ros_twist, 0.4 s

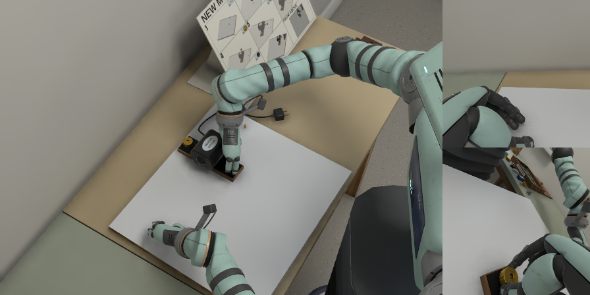R 452 -242 46, 1 1 -100, -6 100 1, 9, tips 10 25 105, 17 55 106, 6 37 63. L 586 -67 33, 6 -62 -78, -100 -8 -2, 20, tips 12 -23 104, 17 -55 105, 3 -56 105. Base. Camera 393 618 1336, 6 -58 -82, -99 -10 0

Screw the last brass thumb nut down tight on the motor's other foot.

right_twist: {linear: {x: 0.000, y: 0.000, z: 0.000}, angular: {x: 0.00, y: 0.00, z: 0.00}}
right_gripper: {position: 0.014}
right_thumb: {thumb_x: -0.010, thumb_y: -0.056, thumb_z: 0.016}
right_index: {index_x: -0.011, index_y: 0.055, index_z: 0.015}
right_middle: {middle_x: 0.000, middle_y: 0.000, middle_z: 0.000}
left_twist: {linear: {x: 0.000, y: 0.000, z: 0.000}, angular: {x: 0.00, y: 0.00, z: 0.00}}
left_gripper: {position: 0.029}
left_thumb: {thumb_x: 0.000, thumb_y: 0.000, thumb_z: 0.000}
left_index: {index_x: 0.000, index_y: 0.000, index_z: 0.000}
left_middle: {middle_x: 0.000, middle_y: 0.000, middle_z: 0.000}
cmd_vel: {linear: {x: 0.000, y: 0.000}, angular: {z: 0.000}}
